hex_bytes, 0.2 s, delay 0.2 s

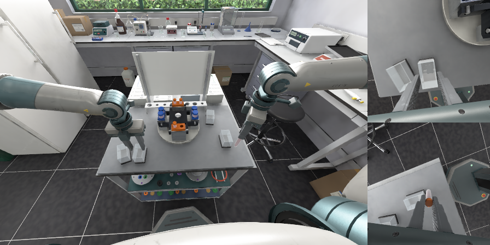R 254 432 316, 0 100 0, -46 0 -89, 17. L -217 503 293, 0 100 0, 100 0 6, 45. Base. Camera 600, 0 75 66, 100 0 0

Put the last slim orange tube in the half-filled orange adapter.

5E585B716800800800FFF800800800800800800A6C800800800
